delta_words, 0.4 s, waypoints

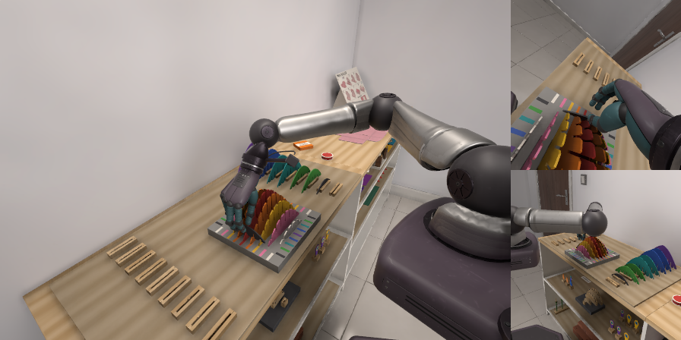R -48 429 504, -1 100 -2, -62 -2 -79, 15, tips 15 32 124, 24 62 125, 6 62 125, -10 41 62, -22 40 55. Base. Camera 524, -2 48 88, 100 5 0

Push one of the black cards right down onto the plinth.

R right 1 down 20 near 6 tipaway 1 ccw 1 tipright 1 close 1t501501500i500500500m500500500r500500503l500500502 B500500500
